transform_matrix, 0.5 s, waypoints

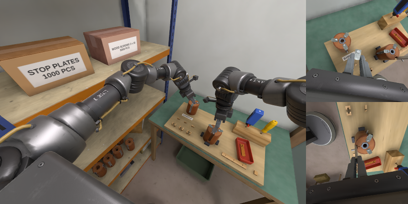R 626 -134 227, -2 -17 -99, 99 -13 0, 5. L 761 33 241, 34 -45 -82, -80 -61 0, 15. Base. Camera 126 34 740, 68 31 -67, 41 -91 0
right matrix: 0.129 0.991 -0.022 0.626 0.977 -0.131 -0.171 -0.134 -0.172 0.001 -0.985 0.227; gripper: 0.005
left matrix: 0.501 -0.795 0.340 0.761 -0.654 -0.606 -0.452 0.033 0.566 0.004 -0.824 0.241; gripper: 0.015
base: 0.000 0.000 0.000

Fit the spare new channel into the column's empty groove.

right matrix: 0.219 0.975 -0.038 0.626 0.961 -0.223 -0.166 -0.139 -0.170 0.000 -0.985 0.223; gripper: 0.000
left matrix: 0.501 -0.796 0.340 0.761 -0.654 -0.606 -0.452 0.033 0.566 0.004 -0.824 0.241; gripper: 0.000
